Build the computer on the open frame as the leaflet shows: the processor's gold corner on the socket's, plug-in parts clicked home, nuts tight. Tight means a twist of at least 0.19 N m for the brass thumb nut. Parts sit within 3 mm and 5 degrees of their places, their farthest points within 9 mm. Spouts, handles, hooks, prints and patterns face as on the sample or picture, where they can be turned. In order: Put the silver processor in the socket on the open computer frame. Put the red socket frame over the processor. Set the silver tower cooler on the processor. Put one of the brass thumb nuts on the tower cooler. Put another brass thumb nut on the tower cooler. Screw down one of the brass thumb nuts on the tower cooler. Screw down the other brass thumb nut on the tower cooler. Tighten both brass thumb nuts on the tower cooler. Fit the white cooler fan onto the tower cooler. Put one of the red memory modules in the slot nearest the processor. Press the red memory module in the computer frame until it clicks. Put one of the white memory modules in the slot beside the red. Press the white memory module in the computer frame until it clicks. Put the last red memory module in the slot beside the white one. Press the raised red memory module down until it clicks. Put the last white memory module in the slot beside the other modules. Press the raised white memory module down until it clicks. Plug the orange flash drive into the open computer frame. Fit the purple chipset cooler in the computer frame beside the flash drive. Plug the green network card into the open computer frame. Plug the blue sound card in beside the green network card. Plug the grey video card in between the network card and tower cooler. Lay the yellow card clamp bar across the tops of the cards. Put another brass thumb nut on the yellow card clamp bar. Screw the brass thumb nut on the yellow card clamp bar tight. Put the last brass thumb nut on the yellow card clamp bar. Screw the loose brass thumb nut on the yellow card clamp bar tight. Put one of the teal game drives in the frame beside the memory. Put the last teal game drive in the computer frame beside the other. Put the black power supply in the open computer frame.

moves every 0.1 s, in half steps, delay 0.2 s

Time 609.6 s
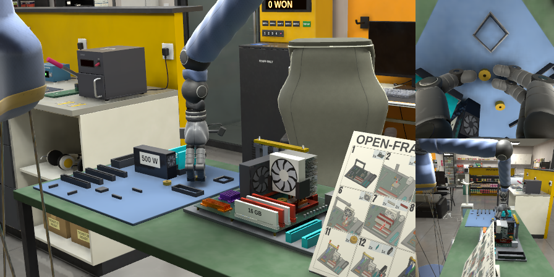C513 R485644704500600500488500401029t500473658i515525660m485525660e531491631

Rt500503500i500495500m500495500
Rt500502500i500495500m500495500
Rt500503500i500495500m500495500
Rt500498500i500495500m500495500
Ri500495500m500500501
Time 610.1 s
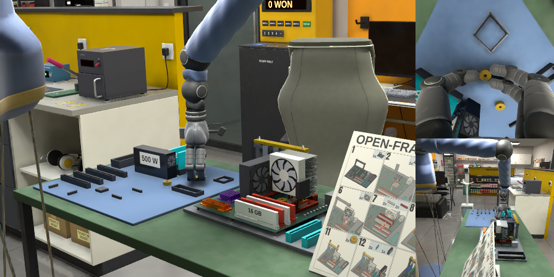C513 R485644704500600500488500401015t500480658i515517660m485517660e531491631

Ri500495500m500501500
Rt500501500i500500499m500499500
Rt500504499i500500499m500497499
hold
hold
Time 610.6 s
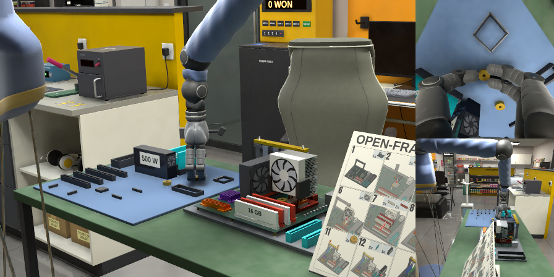C513 R485644704500600500488500401014t500478658i515513660m485516660e531491631

R497494498t500503499i500498499m500497499
R497490498
R497484500t500504499i500497499m500496498
R497480500
R498476499
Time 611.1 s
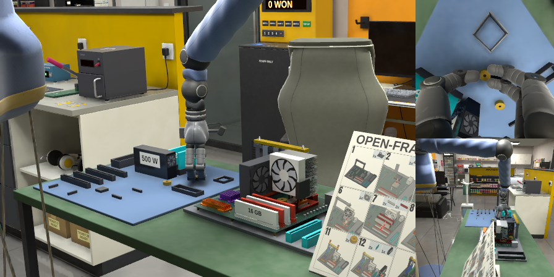C513 R485643704500600501488501401012t500480658i515514660m485515661e532490631

R500474497m500495498
R498480499i500496498
hold
Rt500504498m500495497
hold
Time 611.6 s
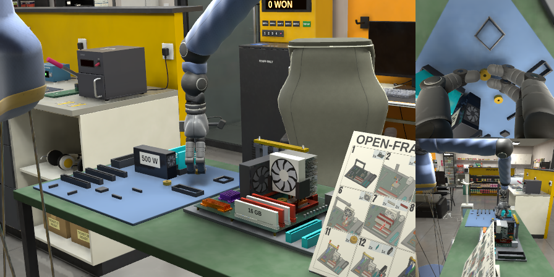C513 R485638704500600501488501401012t500480659i515514660m485515661e533488630

R500492497500498500500
R514472495500490500500
R530448490500480500500e517458477
R543430485500470500500e524450468
R549420484500464500500e532468449
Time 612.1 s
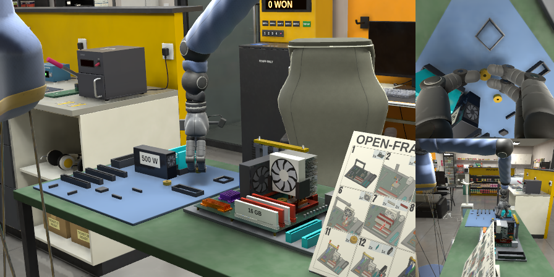C513 R487635703500600501493501400012t500480658i515514660m485515661e534484627

R547422480498460499500m500494497e533480445
R545424479500460500500t500505498e524464453
R541432475498460499500
R541430475498460499500
R543438472498460499500
